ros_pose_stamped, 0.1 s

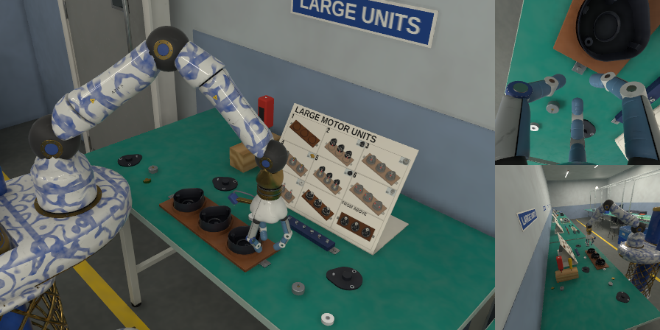R 389 -370 77, -1 1 -100, 100 -3 -1, 37, tips 0 -27 146, 24 14 147, -22 13 147. Base. Camera -301 -1019 871, 59 62 -51, 73 -69 1
pose: {position: {x: 0.3890, y: -0.3696, z: 0.0773}, orientation: {x: -0.716, y: -0.698, z: -0.002, w: 0.007}}
gripper: {position: 0.0369}
thumb: {thumb_x: 0.0000, thumb_y: -0.0266, thumb_z: 0.1463}
index: {index_x: 0.0236, index_y: 0.0137, index_z: 0.1469}
middle: {middle_x: -0.0220, middle_y: 0.0127, middle_z: 0.1467}
base: {forward: 0.0000, left: 0.0000, turn_left: 0.000}

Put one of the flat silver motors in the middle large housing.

pose: {position: {x: 0.3881, y: -0.3911, z: 0.0730}, orientation: {x: -0.716, y: -0.698, z: -0.001, w: 0.005}}
gripper: {position: 0.0284}
thumb: {thumb_x: 0.0000, thumb_y: -0.0236, thumb_z: 0.1453}
index: {index_x: 0.0176, index_y: 0.0107, index_z: 0.1449}
middle: {middle_x: -0.0170, middle_y: 0.0097, middle_z: 0.1447}
